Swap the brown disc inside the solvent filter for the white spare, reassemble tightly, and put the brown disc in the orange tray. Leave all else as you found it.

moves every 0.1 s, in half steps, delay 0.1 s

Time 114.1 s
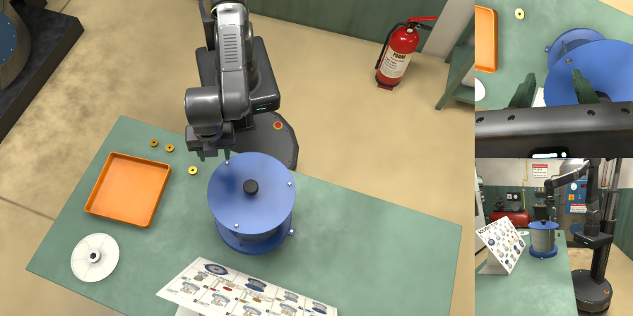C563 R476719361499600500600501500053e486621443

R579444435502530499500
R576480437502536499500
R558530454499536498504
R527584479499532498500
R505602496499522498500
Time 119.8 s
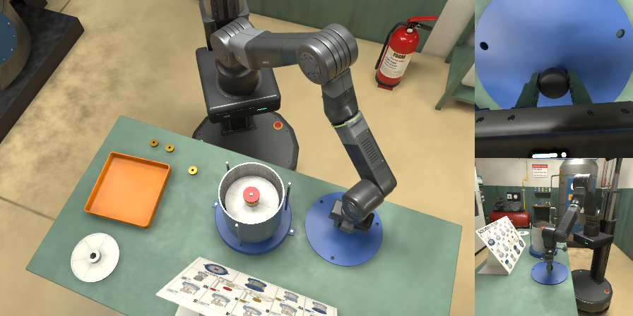C563 R562790336500600500590500457039e537664396

hold
hold
R497494500
hold
R496494501
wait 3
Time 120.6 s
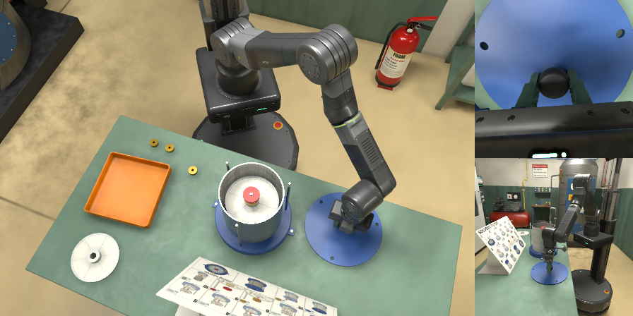C563 R562790336500600500590500457039e537664395

R498498501500500500518
hold
hold
hold
hold
hold
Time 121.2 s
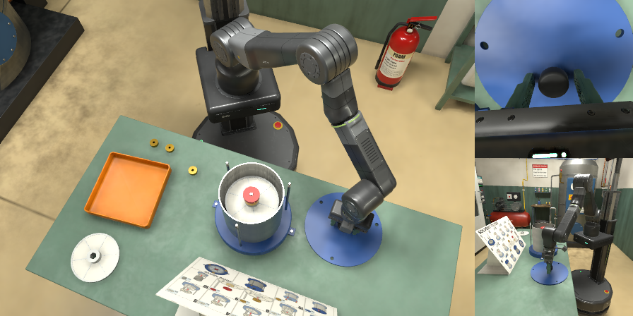C563 R562790335500600500590500457057e537664395

R498486501
R498462501
R498432501500504500500
R497408502500512500497
R495388504500518500500
